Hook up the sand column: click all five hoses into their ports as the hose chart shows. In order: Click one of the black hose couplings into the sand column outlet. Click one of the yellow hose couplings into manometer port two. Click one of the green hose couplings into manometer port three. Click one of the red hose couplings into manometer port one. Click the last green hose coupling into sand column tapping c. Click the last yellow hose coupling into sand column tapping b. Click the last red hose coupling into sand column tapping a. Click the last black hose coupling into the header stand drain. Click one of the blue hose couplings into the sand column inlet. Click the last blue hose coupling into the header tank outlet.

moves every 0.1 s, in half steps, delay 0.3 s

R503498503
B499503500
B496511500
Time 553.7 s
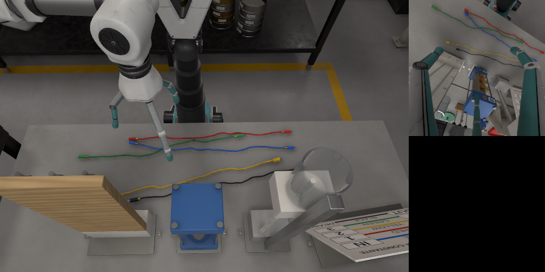C560 R469640339500600500600500496175t500404700i583548700m417548700e390581383

B492521500
B488532500
R516496503 B485541500
B482549500
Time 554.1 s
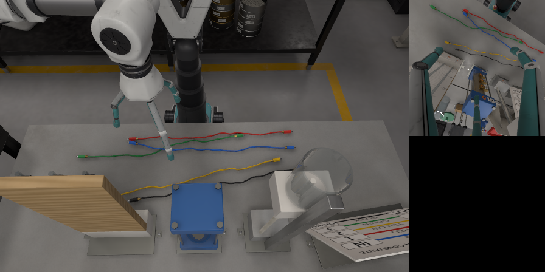C560 R472640340501600500600499496175t500404700i583548700m417548700e395581384

B479555500
B478558500
B477560500
B477560500
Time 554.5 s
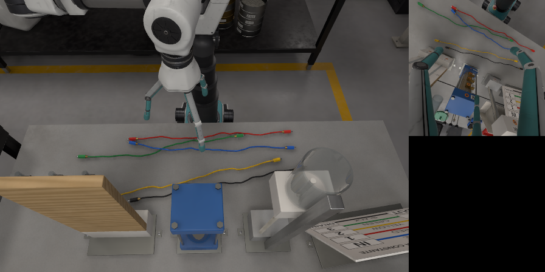C560 R491640346500600500600500496175t500404700i583548700m417548700e411581389

B477559500
B479556500
B481551500
B483544500
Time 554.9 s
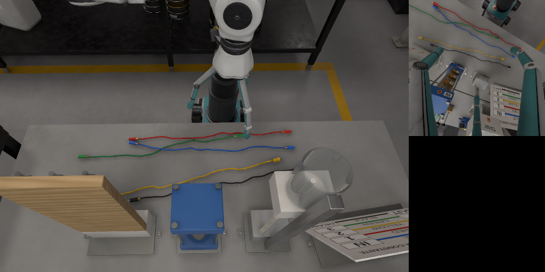C560 R519640355500600500600500496175t500404700i583548700m417548700e437581398

B486536500
B490527500
B494516500
B498506500
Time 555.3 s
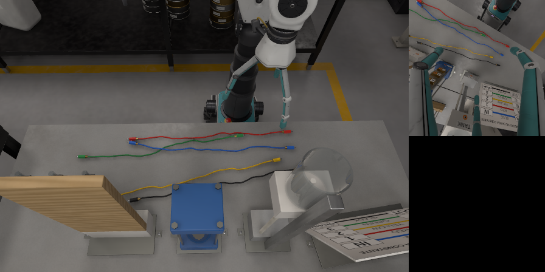C560 R540640362500600500600500496175t500404700i583548700m417548700e458582406

hold
hold
hold
hold
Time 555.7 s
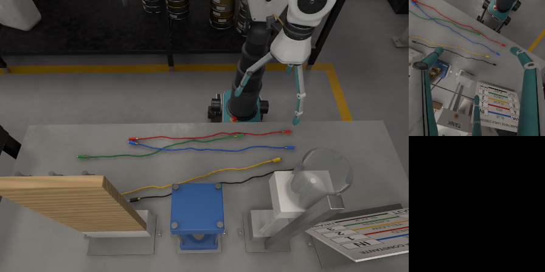C560 R546640364500600500600500496175t500404700i583548700m417548700e465582409

hold
hold
hold
hold
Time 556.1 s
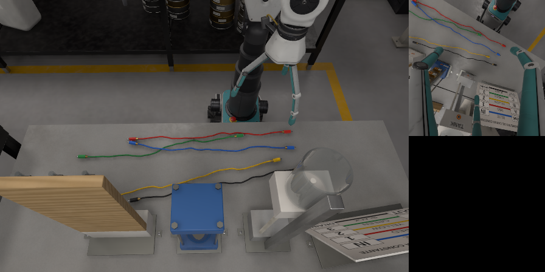C560 R544640364500600500600500496175t500404700i583548700m417548700e466582409

hold
R503500503e497514497
R503510503e499556484
R503528501e502604472
R503548501e506638467
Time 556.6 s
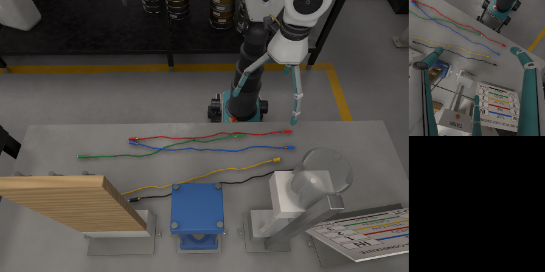C560 R545640364500600500600500496175t500404700i583548700m417548700e467582409

R500556500e509646468
R501550502e512634471
R501532504e515608476
Re515574482
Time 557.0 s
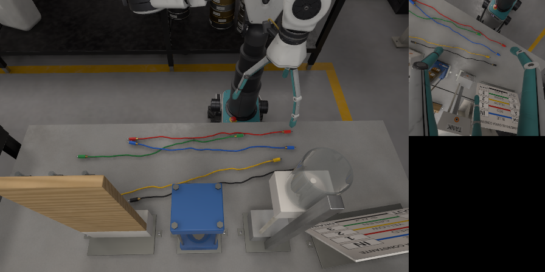C560 R546644364500600500600500496175t500404700i583548700m417548700e467595405

hold
hold
hold
hold
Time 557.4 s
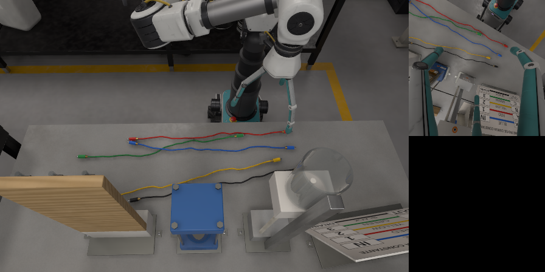C560 R545651364501600500600499496175t500404700i583548700m417548700e469614401

hold
R504500499498502501500
R502502493496508499500
R501504485492514496500
R501506477488520495500
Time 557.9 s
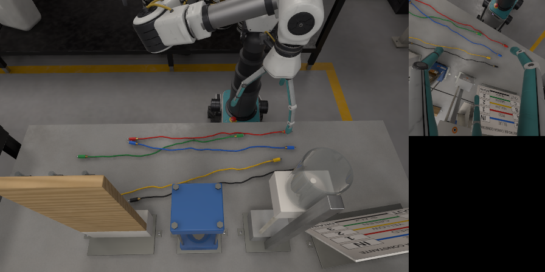C560 R545651364500600500600500496175t500404700i583548700m417548700e470615400

R500508466483526493500
R499510456480534492500
R498510448475540487500e473510513
R498508440472544484500
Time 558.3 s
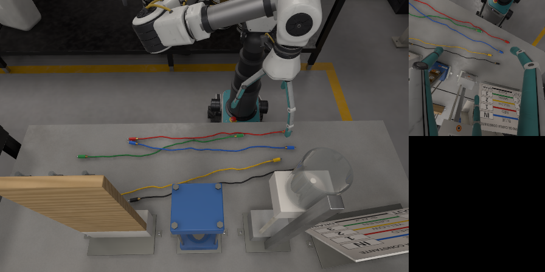C560 R545652361502600495599498488175t500404700i583548700m417548700e468617401

R496504434467548481500
R493502427464552478500e462518519
R492496423460554473500e462522519
R491490419456554468500e459522522
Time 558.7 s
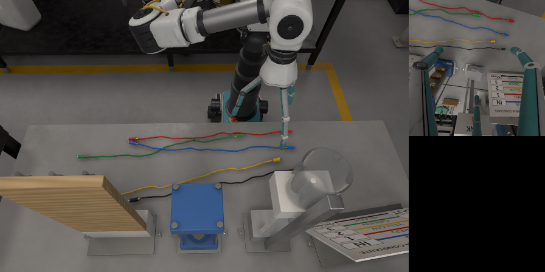C560 R545654351506598481593487467175t500404700i583548700m417548700e464619403

R491480421454552462500e455524525
R491472425452550456500e449524531
R493464433451546451500e450526533
R496454442449540447500e448528535
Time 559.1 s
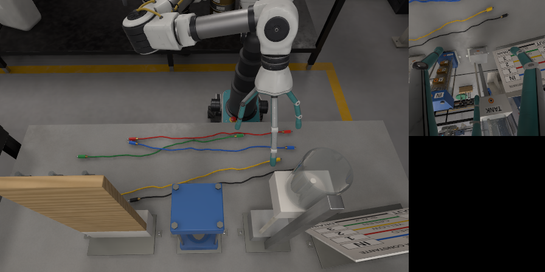C560 R544653336511589456575464445175t500404700i583548700m417548700e459622406

R503444457448534443500e449528537
R512438473451524438500e444528543
R521432493452514436500e447526544
R532428515454502435500e442526550
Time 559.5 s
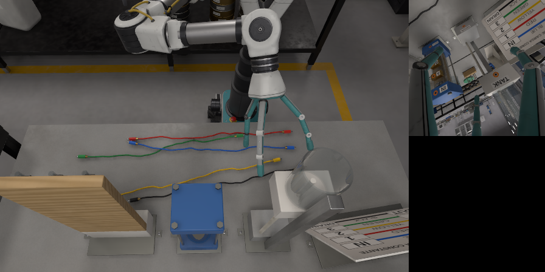C560 R543647323517572433549435442175t500404700i583548700m417548700e453624409

R544424538455490437500e443524552
R555420560457476444500e449520550
R564418582458462455500e449516552
R575422602456450468500e453510551
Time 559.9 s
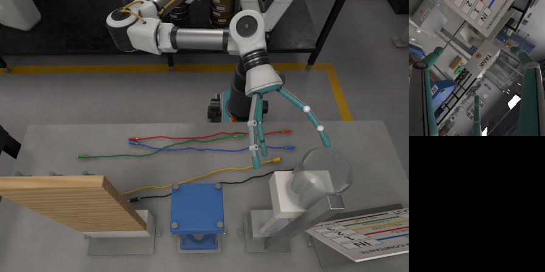C560 R547632319531538413511408463175t500404700i583548700m417548700e443629418

R581430621453442484500e453502551
R583448635449436504500e460496546
R582476646447432523500e463490543
R574510646444432543500e469486539
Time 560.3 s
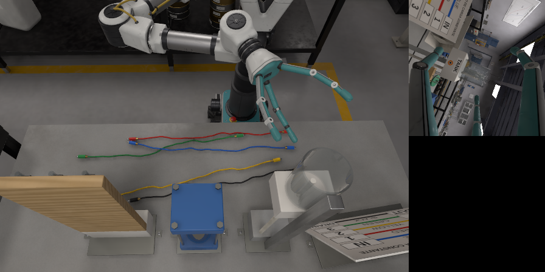C560 R557619330552510415492402484175t500404700i583548700m417548700e437630423

R560550640443436558500e469486539
R538590626443440571500e476482535
R513628607446446580500e474486536
R484662583453452589500e477488533
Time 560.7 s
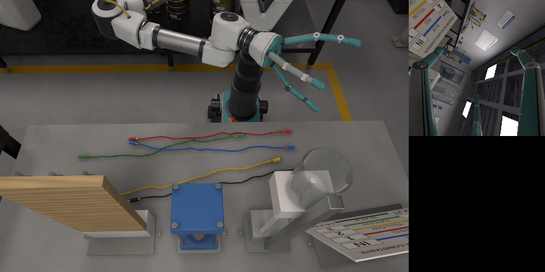C560 R573613358582494443504401516175t500404700i583548700m417548700e430626431

R451684558459458595500e479490532
R417694531465466600500e479486532
R384696506470474602500e482486529
R353688486474484603500e484486528
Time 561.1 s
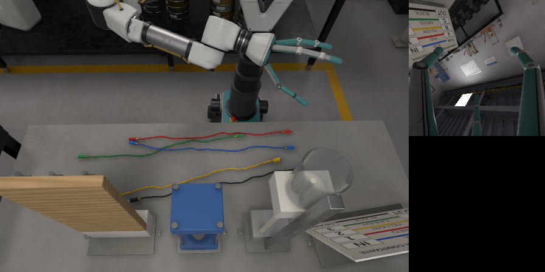C560 R576636378592521468535421550175t500404700i583548700m417548700e427623436

R325672470480492601500
R302648459484500600500
R287622453485506597500
R280594451488512594500
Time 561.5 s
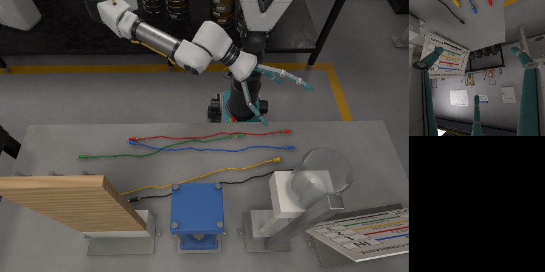C560 R559667380577558473559454567175t500404700i583548700m417548700e425621440

R277566454491516589500
R280540457491520583500
R289520465493522576500
R304502472493524571500
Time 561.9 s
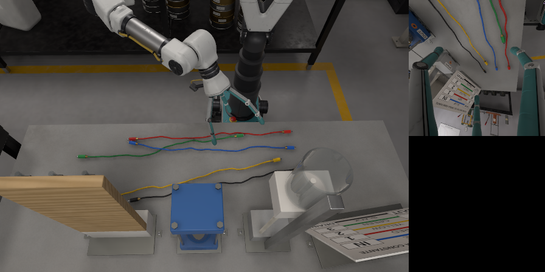C560 R521693372536587465573497568175t500404700i583548700m417548700e422619445

R319486480494526565500
R339476489495526556500
R360470495495524550500
R380468501495522544500
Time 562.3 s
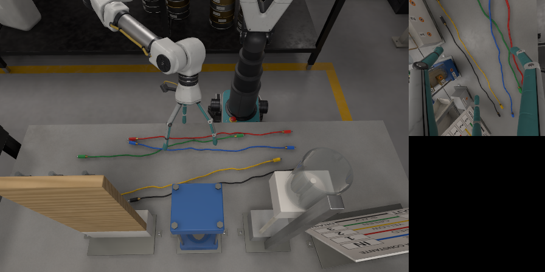C560 R478699364487591460573536557175t500404700i583548700m417548700e420617449

R400468503497518537500
R422470504497516528500
R440476504497512522500
R459482505497510516500
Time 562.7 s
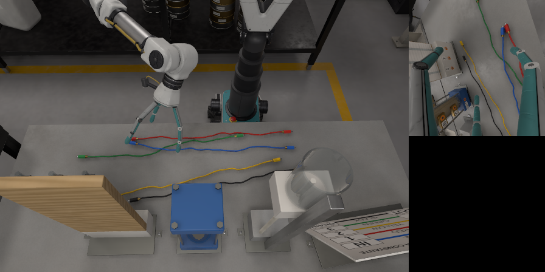C560 R454695363460583461568555548175t500404700i583548700m417548700e419617451

R478488505
hold
hold
R503496501501500502500
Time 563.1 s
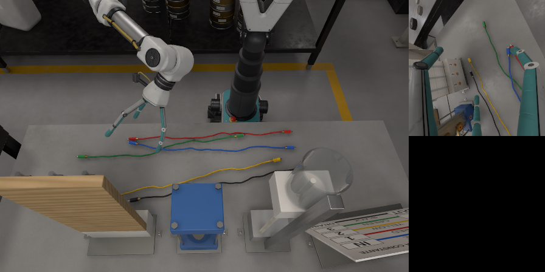C560 R441690364445575463563566541175t500404700i583548700m417548700e419617452

hold
hold
hold
hold
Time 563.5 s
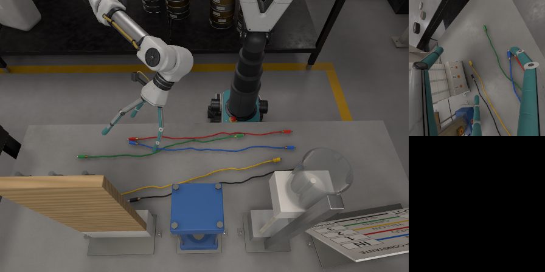C560 R440690364444575463562567541175t500404700i583548700m417548700e419617452

R503496503
R506494504
hold
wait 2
R503502495500502500500
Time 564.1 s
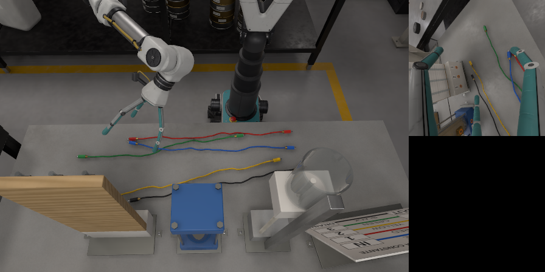C560 R440689364444574464562567541175t500404700i583548700m417548700e419617452

R504524467500510500500t500506500i495497500m505497500e518498458
R508548432500518500500t500512500i490494500m510494500e538506421
R510568407500524500500t500512500i490494500m510494500e559510391
R511578398500526500500t500511500i490495500m510495500
R511578398498526501500t500511500i490495500m510495500
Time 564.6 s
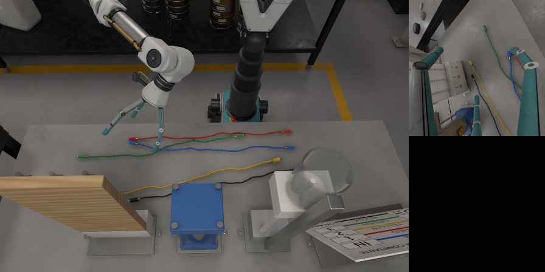C560 R440690363444575464563567540175t500405700i582547700m418547700e420617450

R511578398498526501500t500511500i490494500m510495500
R511578398498526501500t500511500i491494500m509494500
R511582398498526501500t500511500i491494500m509494500
R510588407498524501500t500511500i490494500m510494500
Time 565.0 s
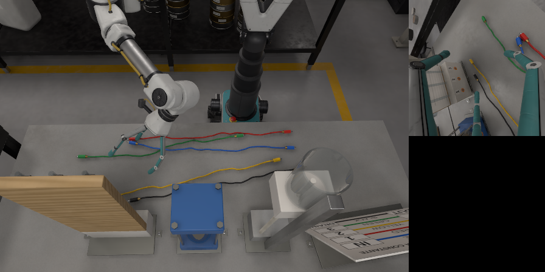C560 R441704345438575475569567529140t500424700i566539700m434539700e435621426

R510592419498520501500t500511500i490495500m510494500
R505576444498514501500t500511500i490494500m510494500
R504552467t500511500i490494500m510494500
R501528485t500512500i490494500m510494500
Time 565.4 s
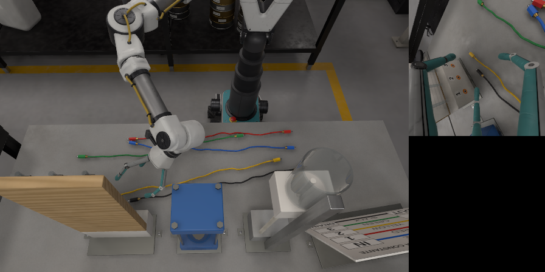C560 R443719329435574485572567518111t500438700i554531700m446531700e452631410

R502512493497500499500t500512500i490494500m510494500
R501504497t500512500i490494500m510494500
R502500499t500512500i489494500m511494500
Rt500512500i489494500m511494500
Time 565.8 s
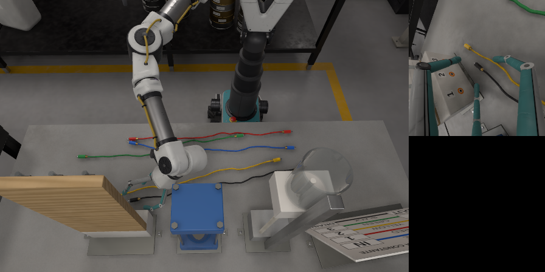C560 R443728323434574488573567514082t500453700i541524700m459524700e459636407

Rt500513500i489494500m511494500
Rt500513500i489494500m511494500
Rt500512500i489494500m511494500
Rt500506500i495497500m505497500
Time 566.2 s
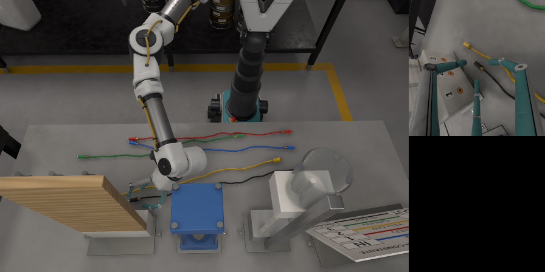C560 R443729322435575488573567514055t500467700i530517700m470517700e459637407

Rt500504500i495497500m505497500
Rt500505498i494497498m506497498
Rt500513495i484491494m516491494
R498504501t500499500i499499500m501499500
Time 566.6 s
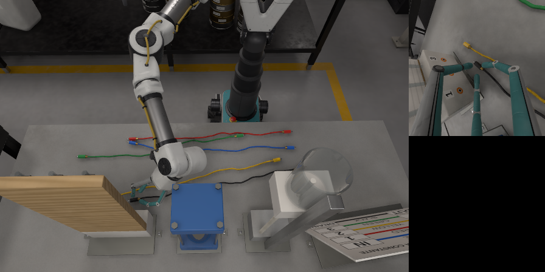C560 R443729322435575487573567514026t500482700i517510700m483510700e459637407

R491518499501498502500t500495502i504502502m496502502
R489530497
R491532499
R498526501
